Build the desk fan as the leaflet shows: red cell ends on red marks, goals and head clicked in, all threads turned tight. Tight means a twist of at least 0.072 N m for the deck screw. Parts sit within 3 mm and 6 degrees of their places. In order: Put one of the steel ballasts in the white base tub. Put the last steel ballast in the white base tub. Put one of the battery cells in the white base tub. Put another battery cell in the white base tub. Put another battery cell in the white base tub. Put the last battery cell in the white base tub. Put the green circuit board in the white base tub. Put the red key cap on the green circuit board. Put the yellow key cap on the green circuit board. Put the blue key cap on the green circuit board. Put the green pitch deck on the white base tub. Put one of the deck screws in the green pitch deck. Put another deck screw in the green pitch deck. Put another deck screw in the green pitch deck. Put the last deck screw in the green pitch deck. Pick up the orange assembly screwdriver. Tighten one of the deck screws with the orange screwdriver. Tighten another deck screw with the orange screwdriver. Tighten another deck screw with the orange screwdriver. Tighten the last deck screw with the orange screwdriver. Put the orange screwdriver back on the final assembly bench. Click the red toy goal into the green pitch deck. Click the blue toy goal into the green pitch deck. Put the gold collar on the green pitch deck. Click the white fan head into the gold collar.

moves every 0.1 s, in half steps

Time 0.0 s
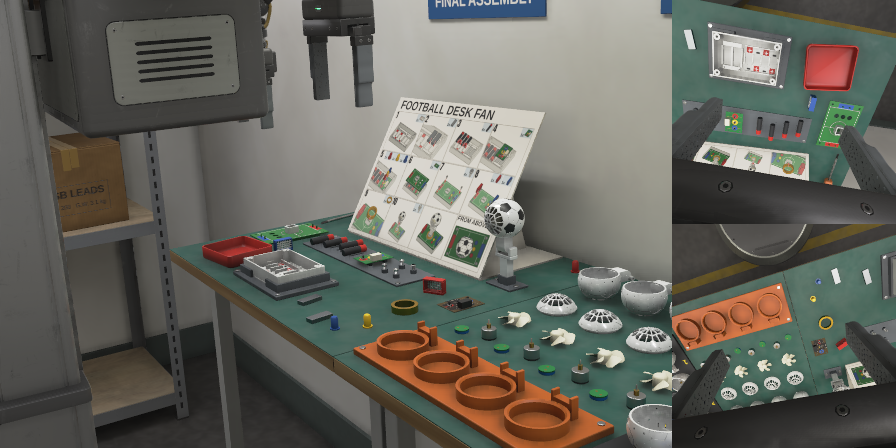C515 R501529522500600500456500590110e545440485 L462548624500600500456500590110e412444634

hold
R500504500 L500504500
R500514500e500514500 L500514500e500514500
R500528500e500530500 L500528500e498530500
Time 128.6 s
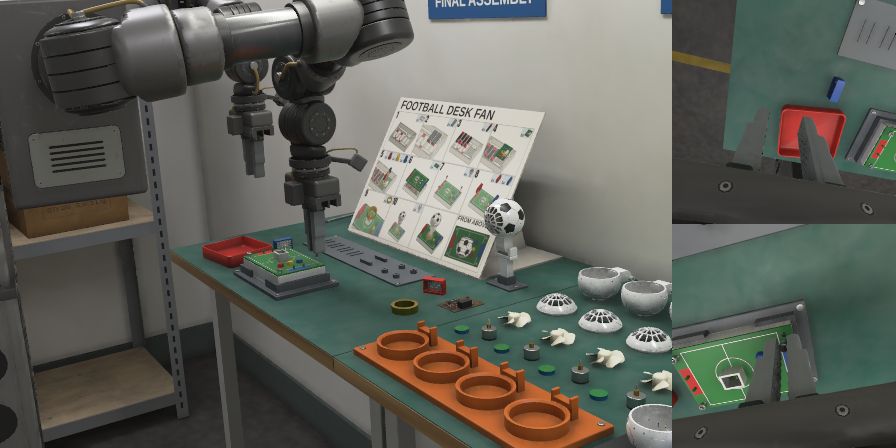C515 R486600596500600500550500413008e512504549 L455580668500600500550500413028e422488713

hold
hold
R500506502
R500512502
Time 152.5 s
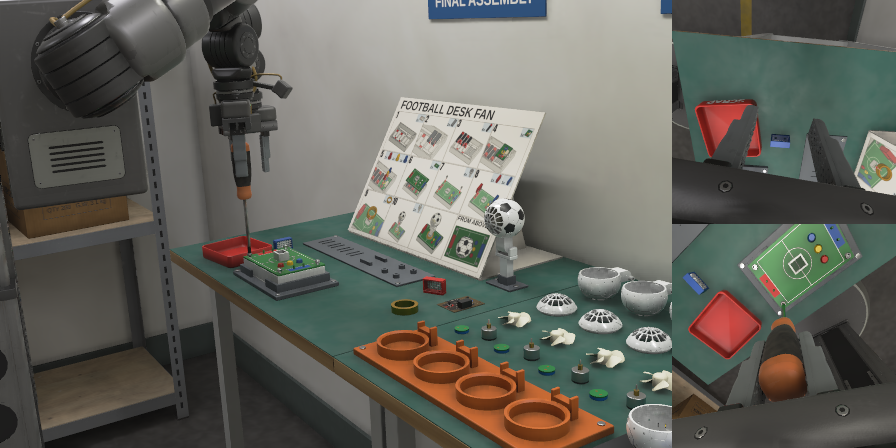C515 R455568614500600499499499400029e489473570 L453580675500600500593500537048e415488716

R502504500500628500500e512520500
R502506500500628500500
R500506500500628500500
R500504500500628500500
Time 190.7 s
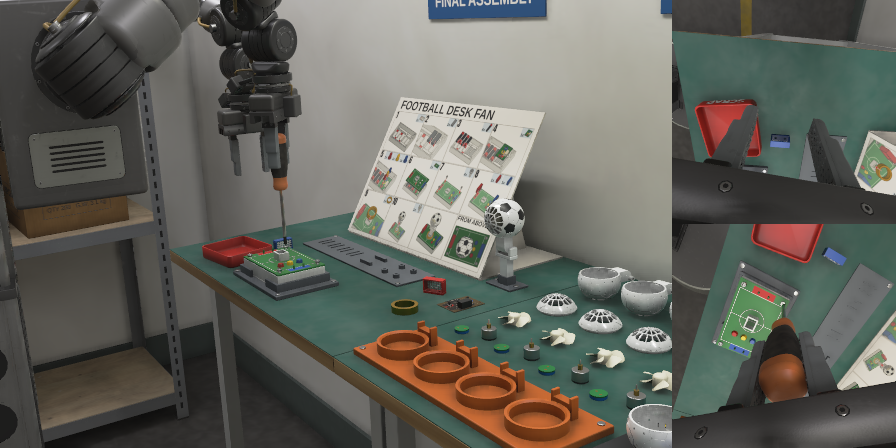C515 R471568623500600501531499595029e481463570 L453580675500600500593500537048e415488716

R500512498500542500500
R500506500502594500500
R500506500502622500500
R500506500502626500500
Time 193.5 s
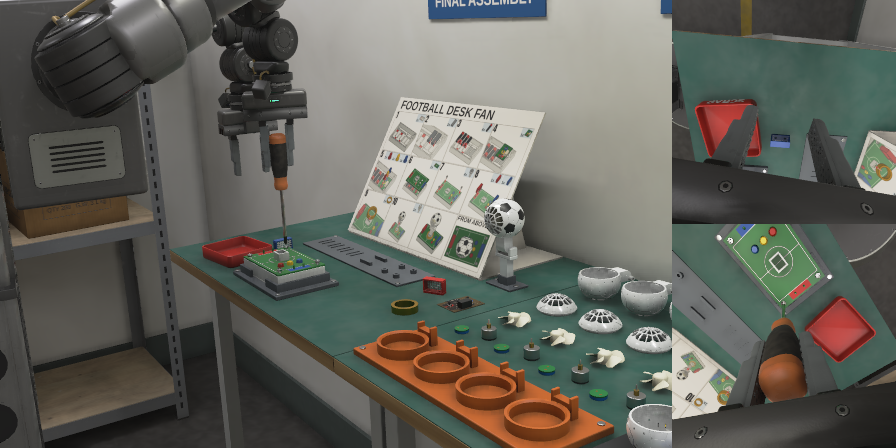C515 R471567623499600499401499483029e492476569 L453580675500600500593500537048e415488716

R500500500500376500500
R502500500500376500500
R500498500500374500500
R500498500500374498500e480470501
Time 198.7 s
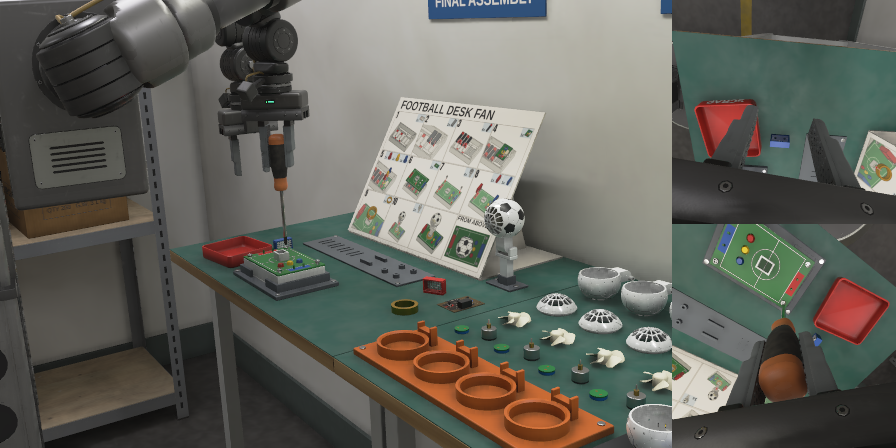C515 R471567623499600500401499517029e495481569 L453580675500600500593500537048e415488716

R500498498500390500500
R498498500500384500500
R500498500500384498500
R500500500500386498500e481470504
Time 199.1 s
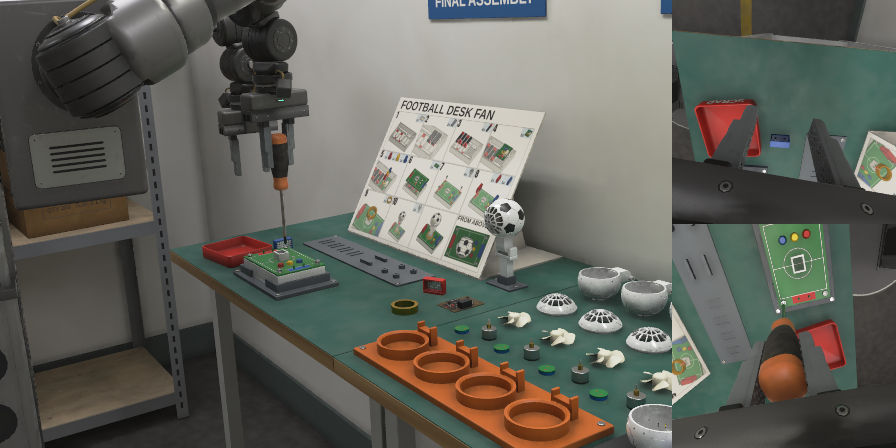C515 R471567623500600500419500442029e492477569 L453580675500600500593500537048e415488716

R500500498500384500500
R500498498500384500500
R500498500500386500500
R500500500500386500500e480472501
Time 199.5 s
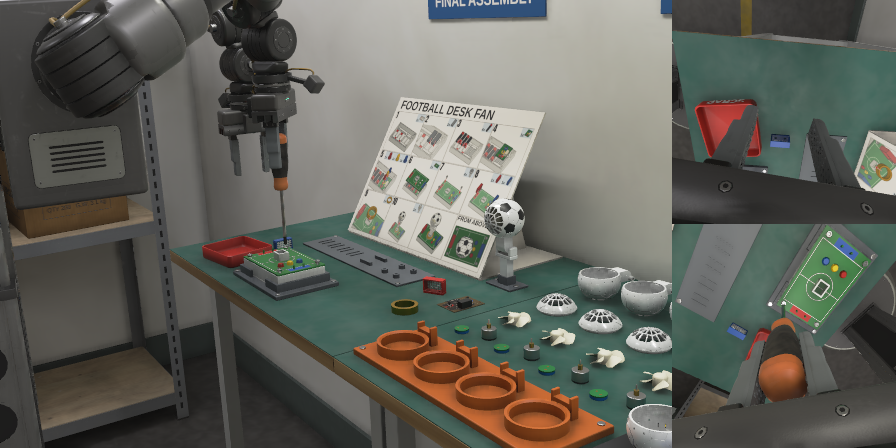C515 R471567623500600499485499401029e489472569 L453580675500600500593500537048e415488716

R500500500500384500500
R500498500500384498500
R500498500500384498500
R500498498500384500500e480474501
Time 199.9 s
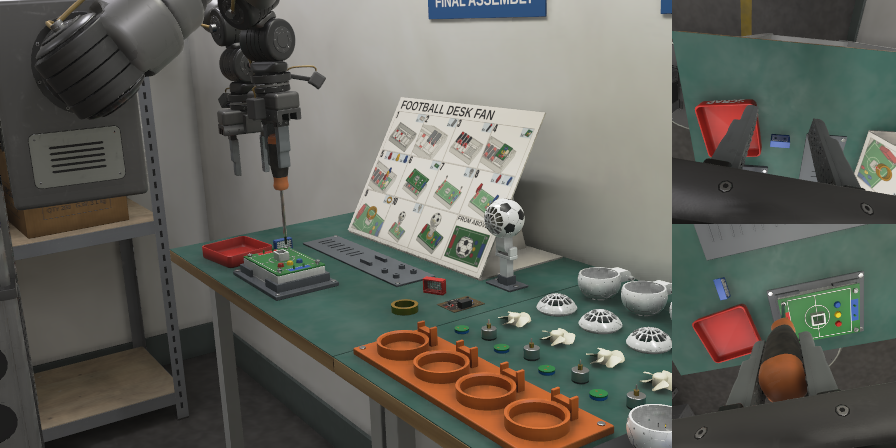C515 R471567623501600500561499421029e485467570 L453580675500600500593500537048e415488716

R500500498500384500500
R500500500500392500500
R500508500500428500500
R500514500500476500500
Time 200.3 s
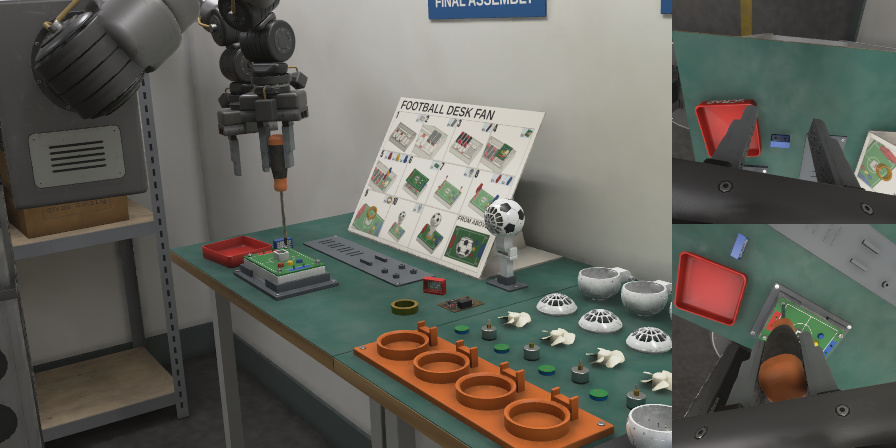C515 R471568623501600500595499470029e481463570 L453580675500600500593500537048e415488716

R500514500500528500500
R500506500502564500500e510514499
R500504500502584502500
R502504500502590502500
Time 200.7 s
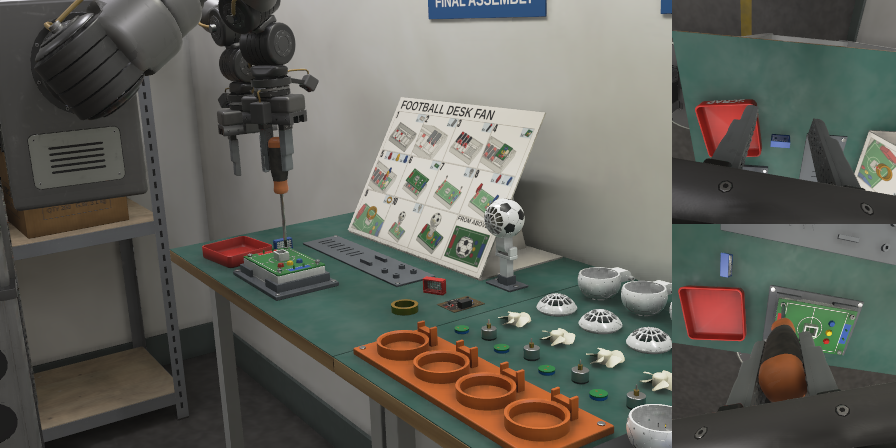C515 R471569623501600500575499433029e483465570 L453580675500600500593500537048e415488716

R500504500500590502500
R500504500500586500500
R500504500500578500500e512516502
R500504500502572500500
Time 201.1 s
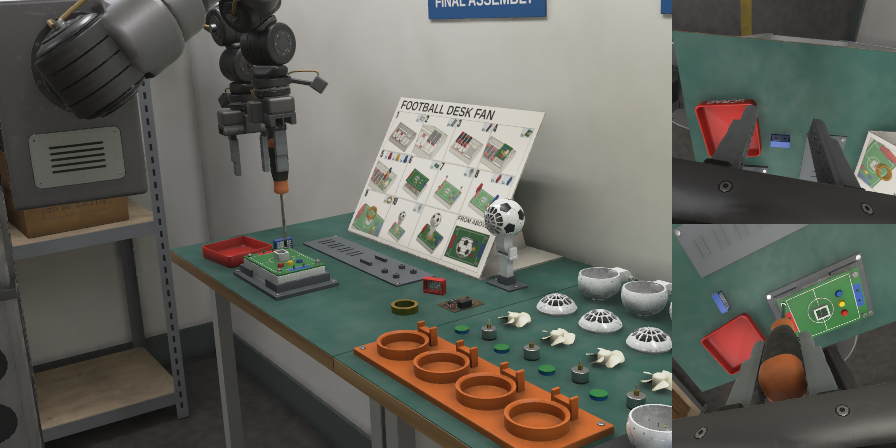C515 R471569623501600499528499404029e486469570 L453580675500600500593500537048e415488716

R500504500502566500500
R500504500500562500500
R502504500500542502500
hold
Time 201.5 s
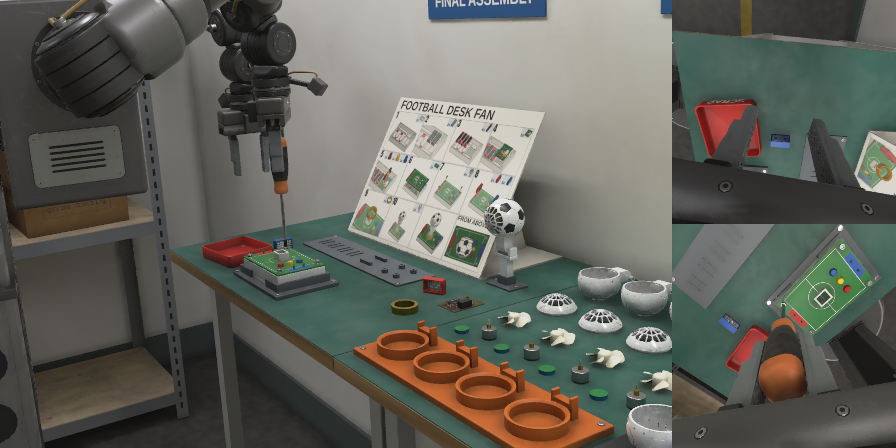C515 R471569623500600499495499400029e488472570 L453580675500600500593500537048e415488716

hold
hold
R500504500500494500500
R500504500500486500500
R500502500500488500500
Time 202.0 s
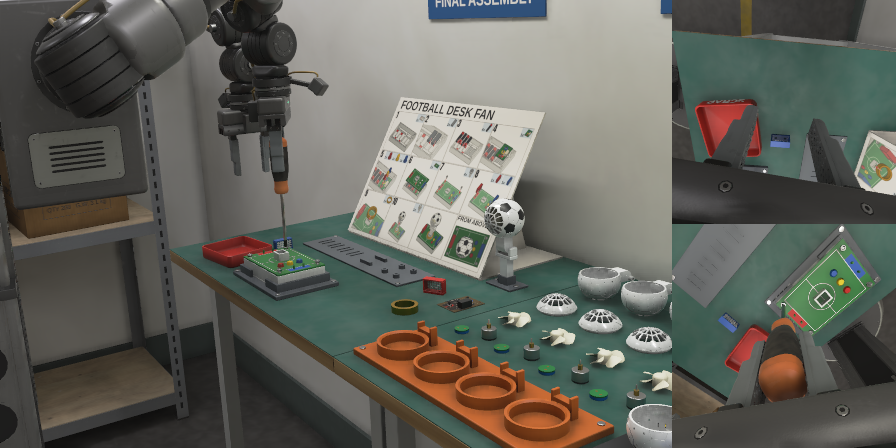C515 R471569623500600499499499400029e488472570 L453580675500600500593500537048e415488716

R500496500
R500490500
R500482498500492500500
R503482494500452500500e489474493
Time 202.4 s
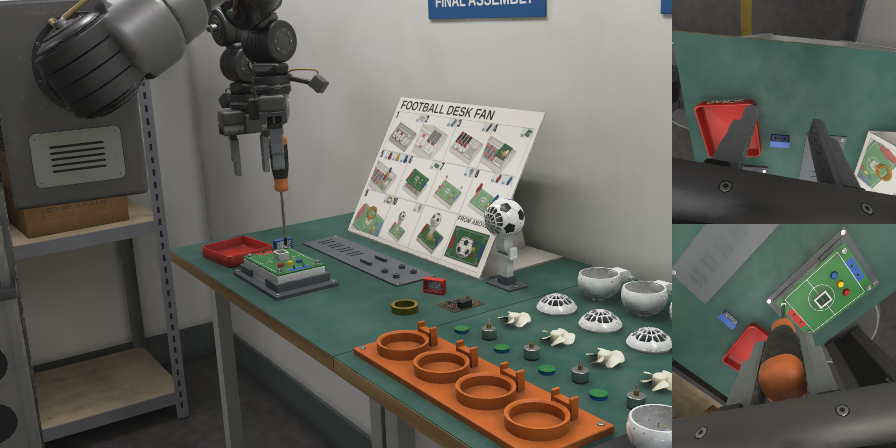C515 R471567623500600499503499400029e488470569 L453580675500600500593500537048e415488716

R505484491500408500500e485464488
R510488481500382500500e488462482
R515490474500374500500e493464477
R520494466500376500500e498466471
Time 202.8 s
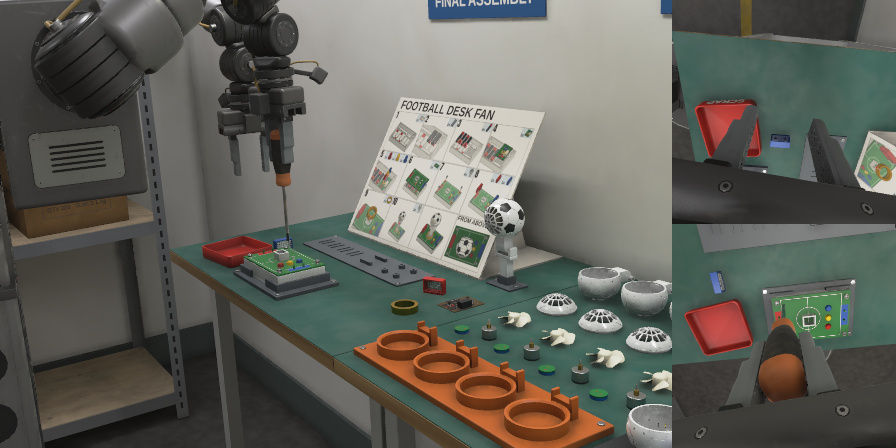C515 R473565620501600500568499427029e485463566 L453580675500600500593500537048e415488716

R523494461500376500500e500466466
R526496455500376500500e503468464
R526496453500374500500e503468462
R528498451500376500500e505472462
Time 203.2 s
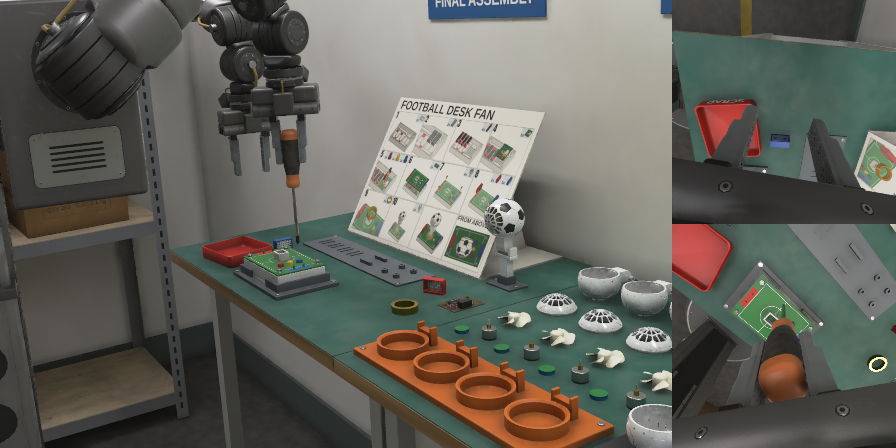C515 R478564611501600501600499505029e486457559 L453580675500600500593500537048e415488716

R528498451500376500500e505474464
R526500453500376500500e502478468
R523502459500376500500e506484469
R519504464500376500500e518498470
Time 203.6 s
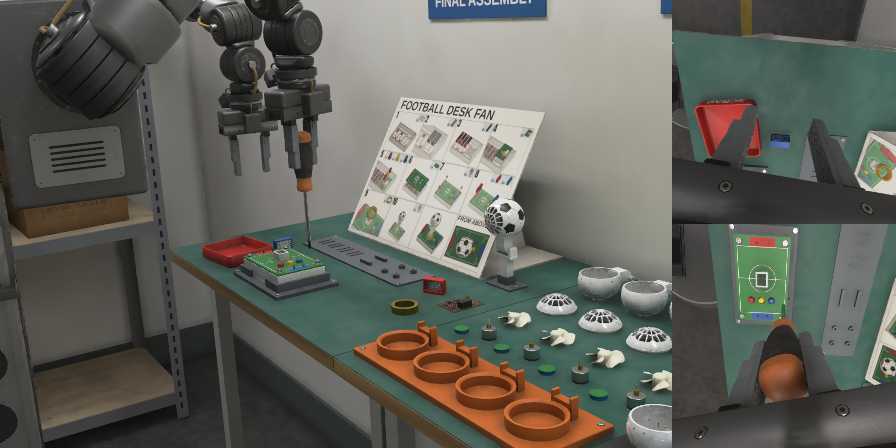C515 R483564602500600501562499579029e487452553 L453580675500600500593500537048e415488716

R516504468500374500500e515500476
R513506475498374500500
R510508485498382500500
R503506494500422500500
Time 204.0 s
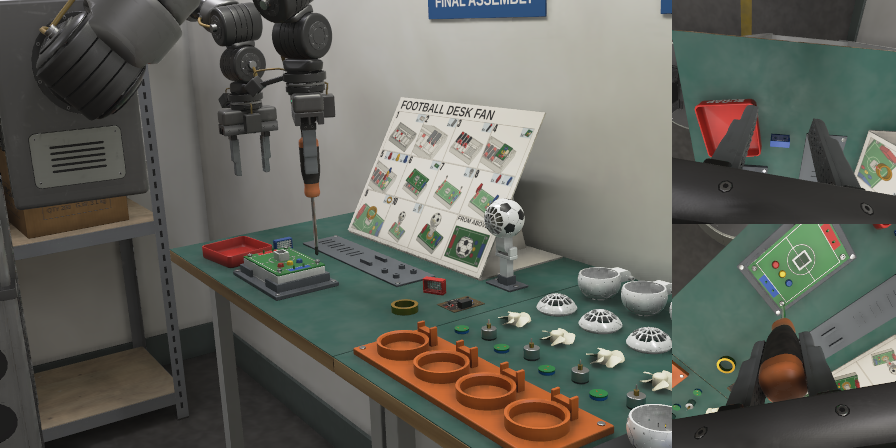C515 R486566597499600501481499598029e488452549 L453580675500600500593500537048e415488716

R500502498500468500500
hold
hold
hold
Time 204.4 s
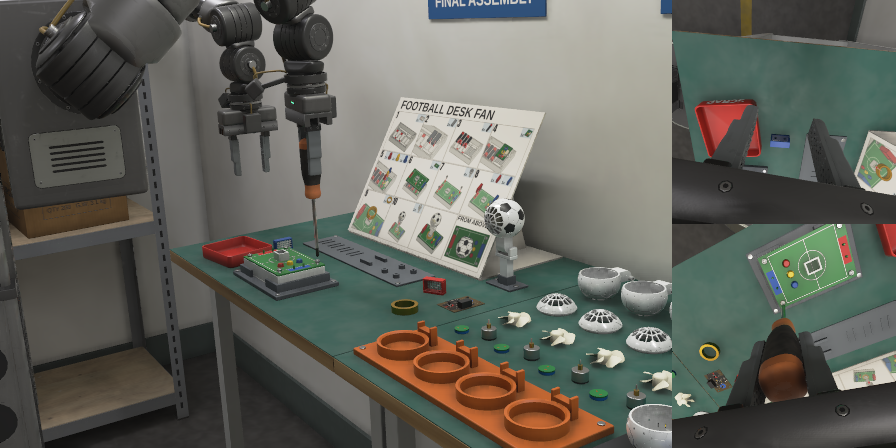C515 R486566597499600501467499594029e488452550 L453580675500600500593500537048e415488716

R498504500
R498508500
R498514500
R500514500500508500500
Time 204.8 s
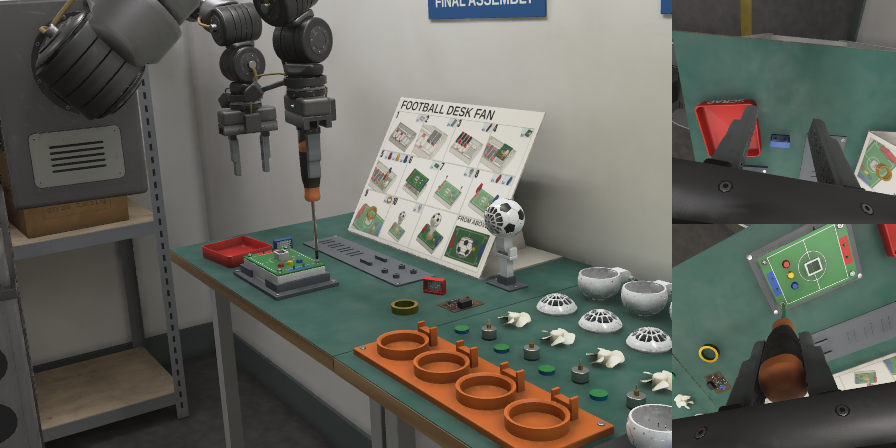C515 R486568597499600500467499595029e489453550 L453580675500600500593500537048e415488716

R500510498502546500500e521520493
R500506500502590500500e532526484
R502506500502616500500
R502506500502622502500
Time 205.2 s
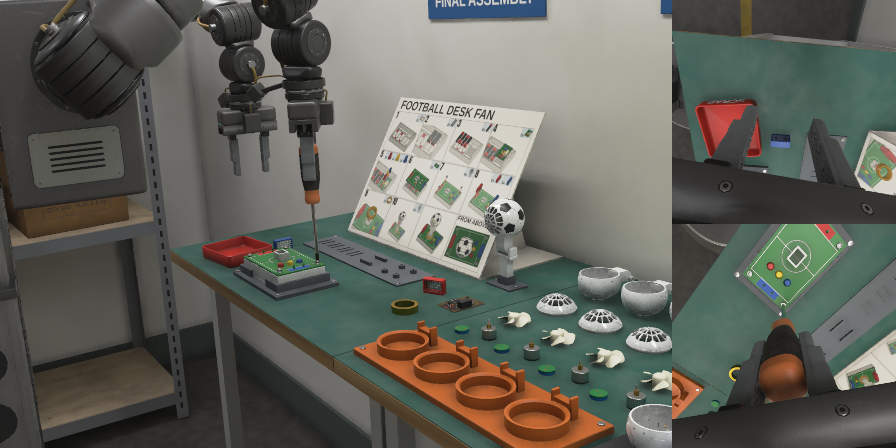C515 R486568596500600501517499599029e493456549 L453580675500600500593500537048e415488716

R502506500502624500500
R500506500500624500500e515516496
R502506500502624500500
R502506500502622500500
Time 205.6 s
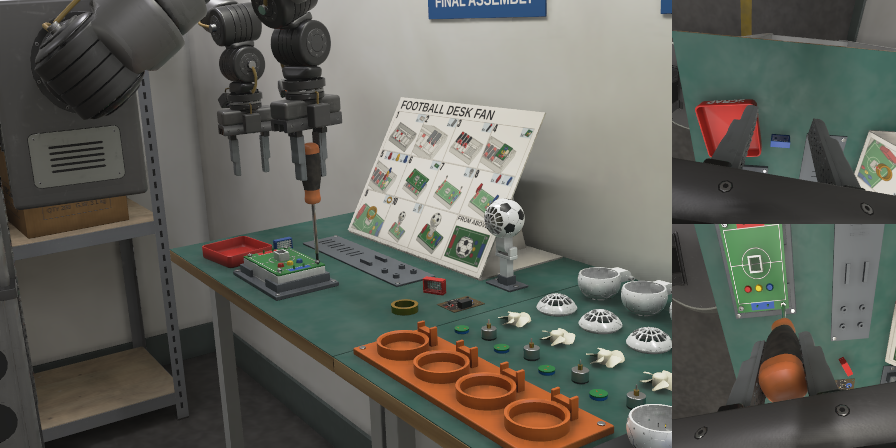C515 R486568596501600501585499553029e496459547 L453580675500600500593500537048e415488716

R502506500502624500500e515516496
R502506500502624500500
R502506500502624500500
R500506500500624500500e512518498
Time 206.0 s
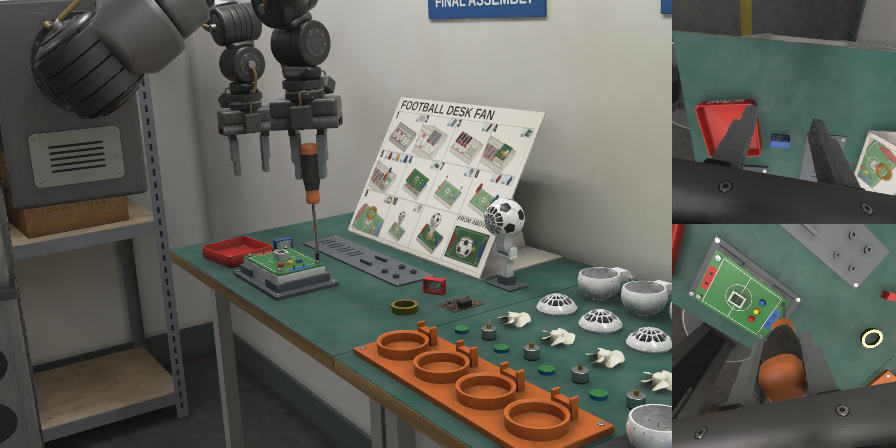C515 R486568596501600500596499470029e498462546 L453580675500600500593500537048e415488716

R500506500500624500500
R500506500502624500500
R500506498502622500500e515518496
R502506498502622500500
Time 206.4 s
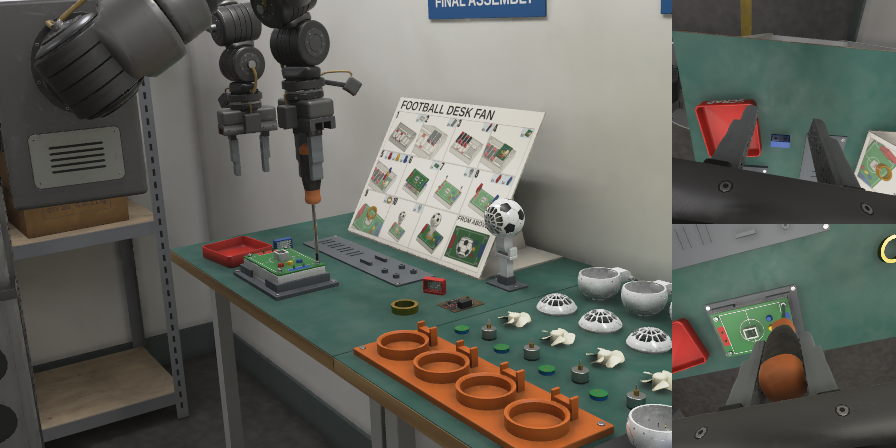C515 R486568596501600500541499409029e500465546 L453580675500600500593500537048e415488716

R502506500502624500500
R502506500500624500500e512520498
R500506500500624500500
R500506500500624500500e513518496
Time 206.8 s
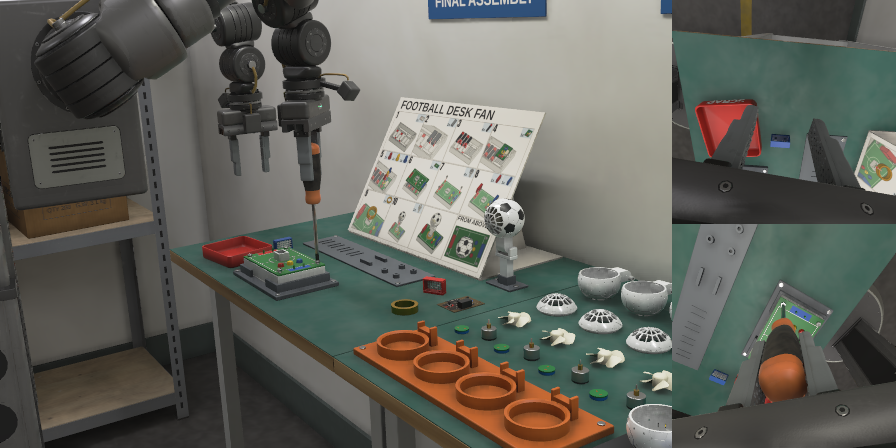C515 R486568596500600499459499409029e503469545 L453580675500600500593500537048e415488716

R500506500502624500500
R502506500502622500500e513520494
R502506500502624502500
R502506500502624502500e513520494
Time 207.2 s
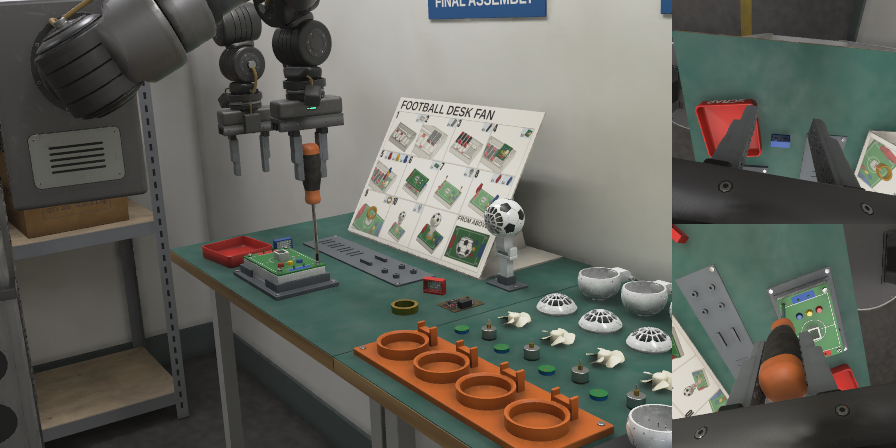C515 R486568596499600499404499471029e505472544 L453580675500600500593500537048e415488716

R500506500500624500500
R500504500500614500500
R500496500500576500500
R500490500502526500500
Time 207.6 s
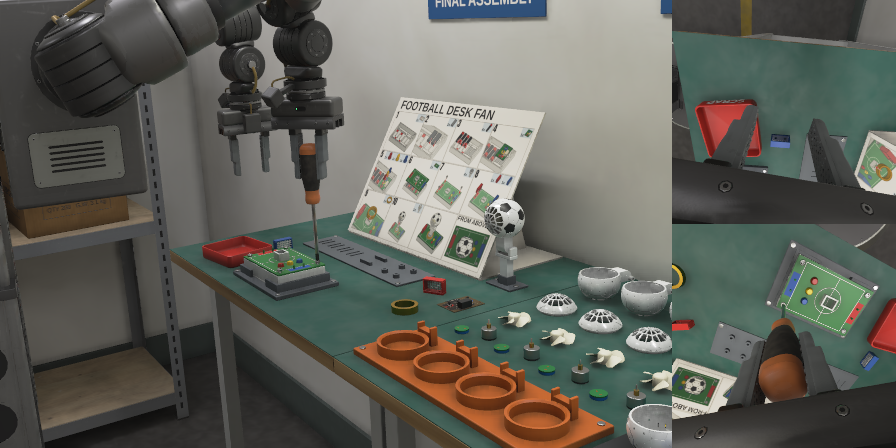C515 R486568596499600500409499542029e507475543 L453580675500600500593500537048e415488716

R500488498502460500500e493482495
R500492498500408500500e490478501
R500498500500382500500e487480506
R500500502500376500500
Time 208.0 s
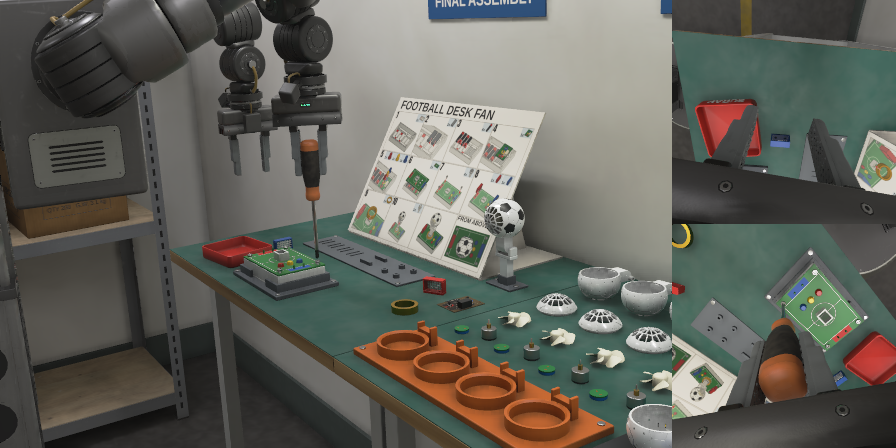C515 R486567596499600500400499494029e505472543 L453580675500600500593500537048e415488716

R500500500500376498500
R500498498500376498500
R500498498500374498500e487480504
R500500500500376500500
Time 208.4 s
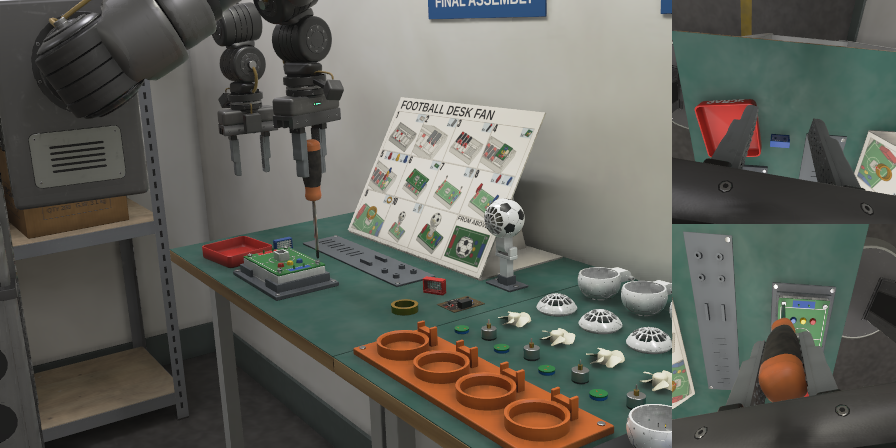C515 R486567596500600499440500420029e503469544 L453580675500600500593500537048e415488716

R500500500500376500500
R500500500500376500500e485482504
R500498500500374498500
R500498500500374498500
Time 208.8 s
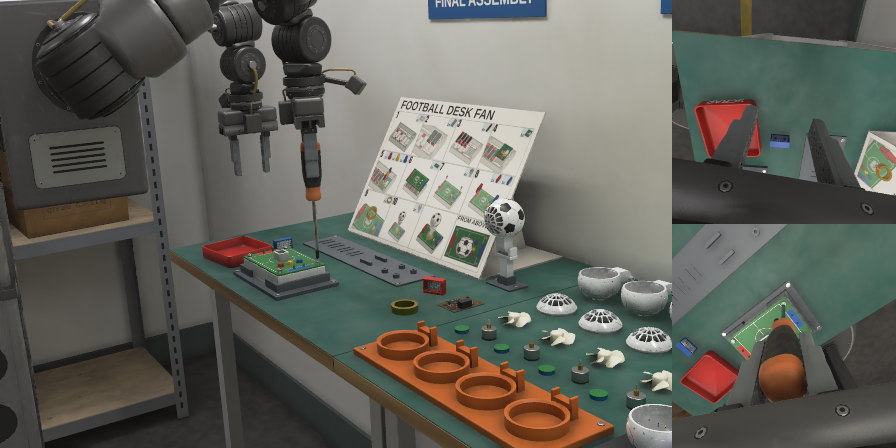C515 R486567596501600500521499402029e500465545 L453580675500600500593500537048e415488716

R500498500500372500500e490482503
R500500500500374500500
R500500500500374500500
R500500500500376500500e488486502
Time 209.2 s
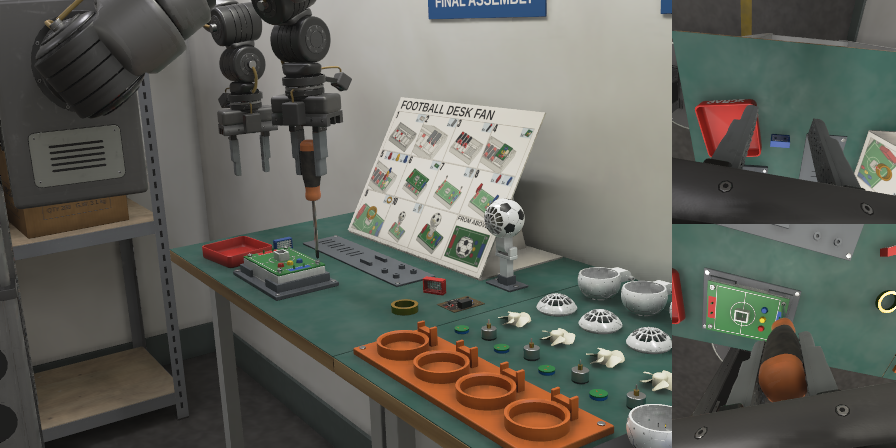C515 R486567596501600501589499454029e499462546 L453580675500600500593500537048e415488716

R500498500500374500500
R498498500500376500500
R498498500500374498500e488484502
R500500498500376498500
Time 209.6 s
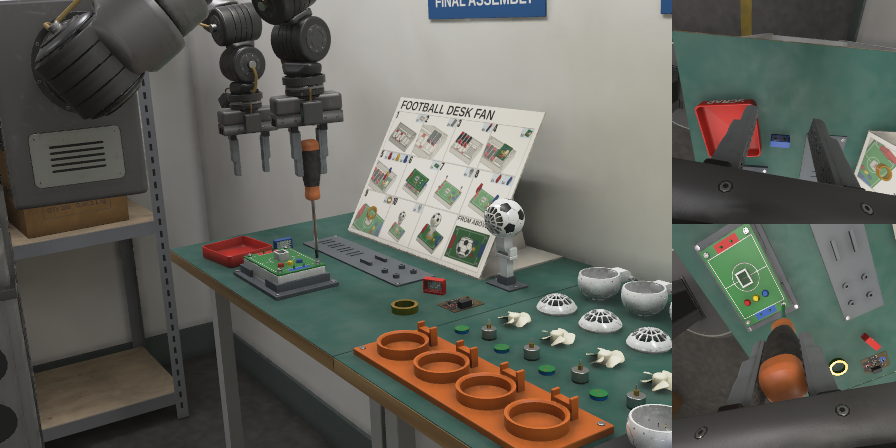C515 R486567597501600501592499538029e496459546 L453580675500600500593500537048e415488716

R500500500500374500500e485484504
R500502500500382500500
R500508500500424500500
R500514498500468500500
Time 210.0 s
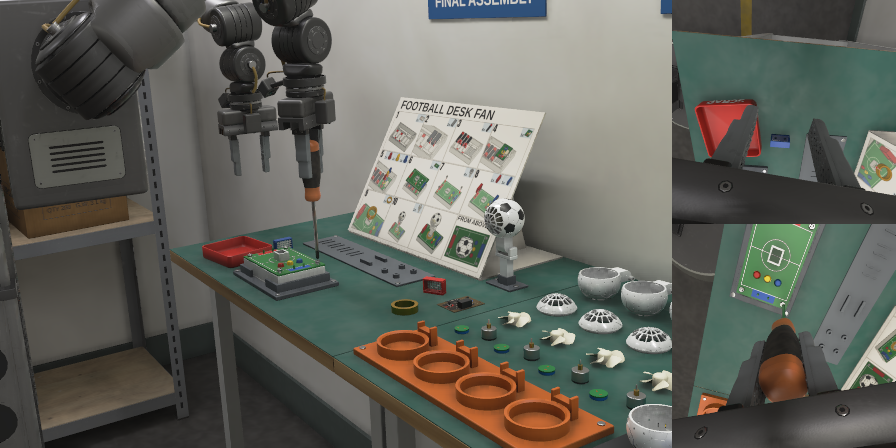C515 R486567597500600502541499591029e494457547 L453580675500600500593500537048e415488716

R500512500
R500506500
hold
hold
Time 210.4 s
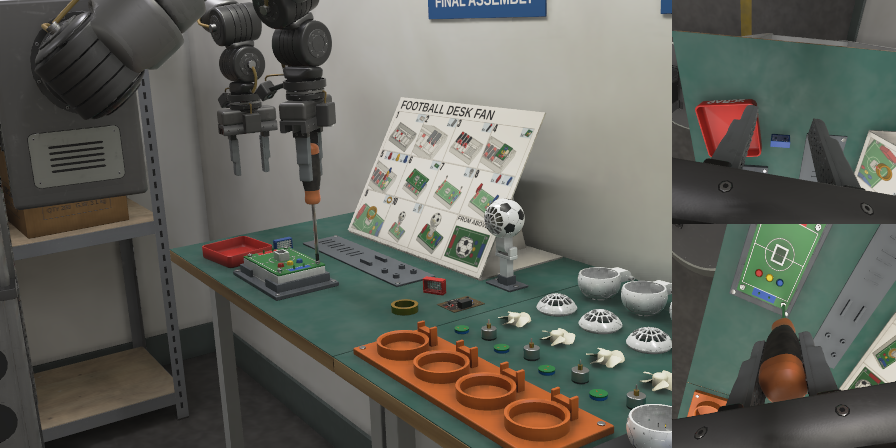C515 R486568596500600501539499592029e494458548 L453580675500600500593500537048e415488716

R500506500500500500500
R502506500500526500500
R502506500500572500500
R502506500500610500500e512514498
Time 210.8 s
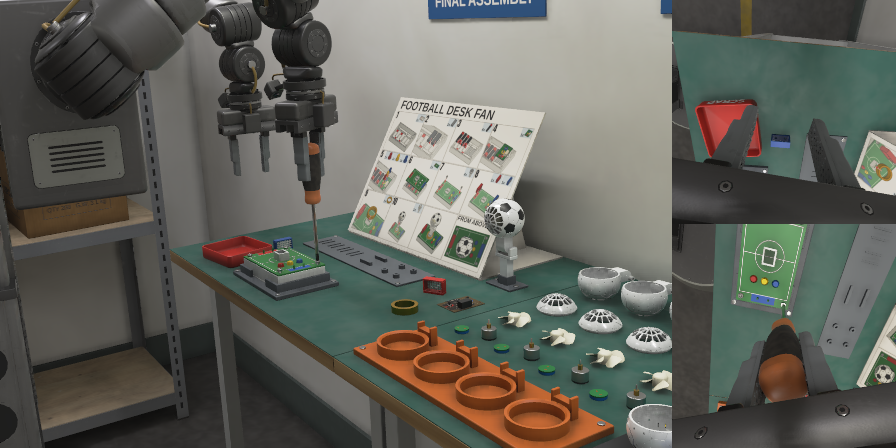C515 R486568597500600501564499576029e495459547 L453580675500600500593500537048e415488716

R502506500500624500500
R502506500502628500500
R500506500502628500500e512516498
R500506500502628500500
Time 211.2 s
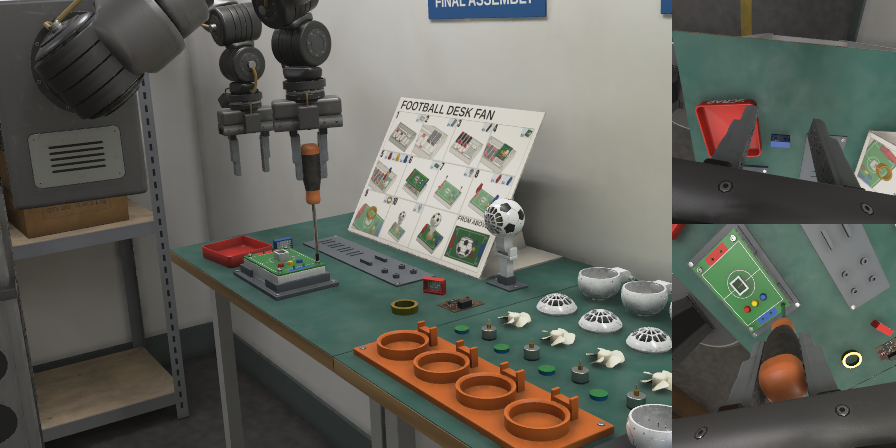C515 R486568596501600501600499501029e497461547 L453580675500600500593500537048e415488716

R500506500502628500500
R500506500500628500500
R502506500502628500500e512518498
R502506500502628500500
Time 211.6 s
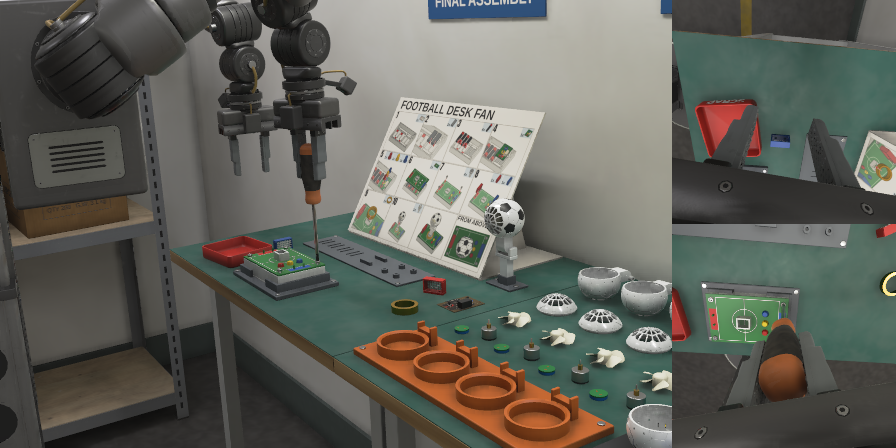C515 R486568596501600500565499424029e500464546 L453580675500600500593500537048e415488716

R500506500502628500500
R500506500502628500500e515520496
R502506500502628500500
R502506500502628500500
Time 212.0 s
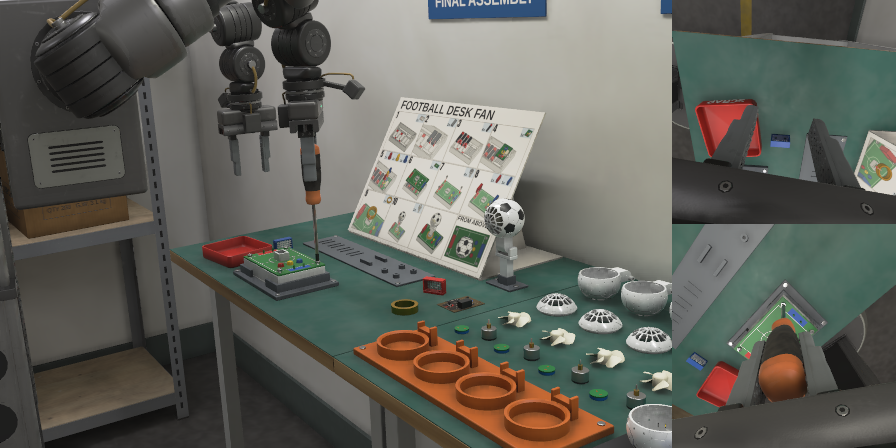C515 R486568596501600499494499400029e502467545 L453580675500600500593500537048e415488716

R500506502502628500500e512520498
R502506502502628500500
R502506502502628500500
R502506500502628500500e513522494
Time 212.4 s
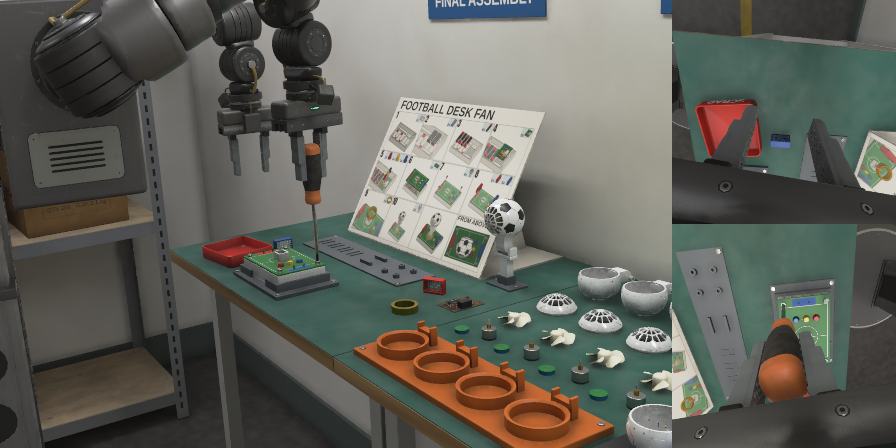C515 R486568596500600499414499449029e504471545 L453580675500600500593500537048e415488716

R502506500502628500500
R500506500502626500500
R500506500502628500500e511518495
R502500500502602500500
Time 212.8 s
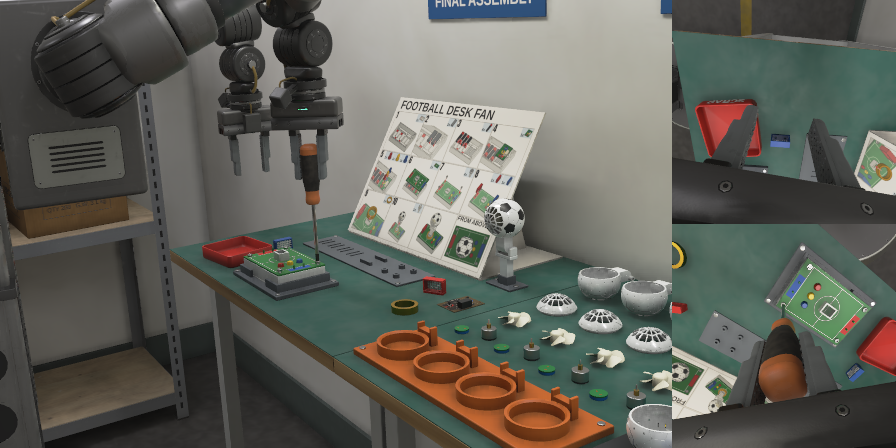C515 R486568596499600500405499532029e506474544 L453580675500600500593500537048e415488716

R502492500500556500500
R502488500500494500500
R500490500500432498500
R498496500500392500500
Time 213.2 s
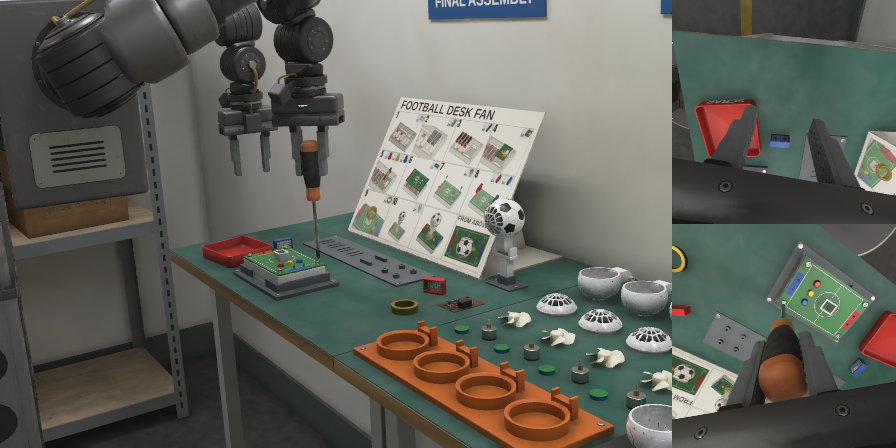C515 R486567597499600500403499526029e506473543 L453580675500600500593500537048e415488716

R498498500500376500500e489482505
R500498500500374500500
R500500500500376498500
R500500500500374498500e487482504
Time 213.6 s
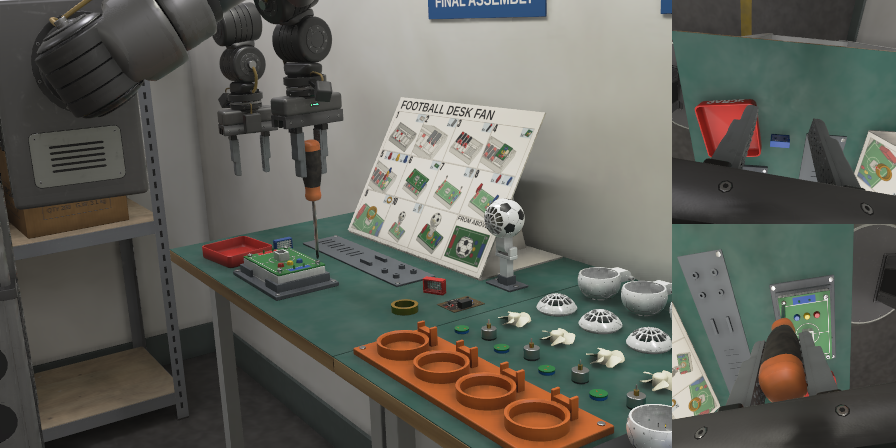C515 R486567597500600499424500435029e504470544 L453580675500600500593500537048e415488716

R500500500500376500500
R500498500500374500500
R500500500500374500500e490482503
R502500498500374498500
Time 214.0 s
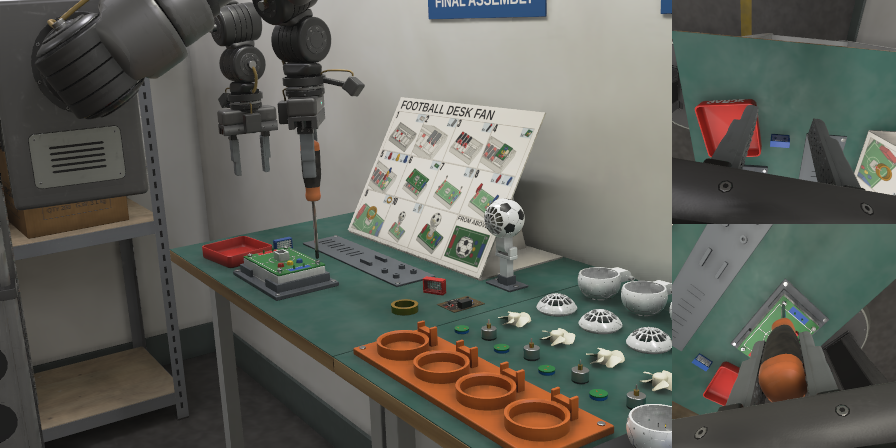C515 R486567597501600500501500400029e502467545 L453580675500600500593500537048e415488716

R500498500500376498500
R498498500500374500500e488482502
R500498500500374500500
R500500498500376500500
